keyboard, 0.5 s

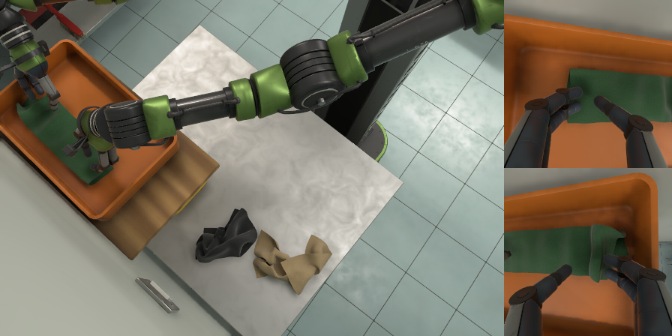R -484 929 445, -8 92 -37, -78 17 60, 46, tips 0 -32 145, 12 31 146, -12 31 146. L -358 938 304, -37 90 -22, -71 -12 69, 17, tips 0 17 146, 12 -16 146, -12 -16 147. Base. Camera 2141, 0 96 28, 100 0 0

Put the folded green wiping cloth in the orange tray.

R> d2 f17 s2 k1 l1 x1 L> a2 f13
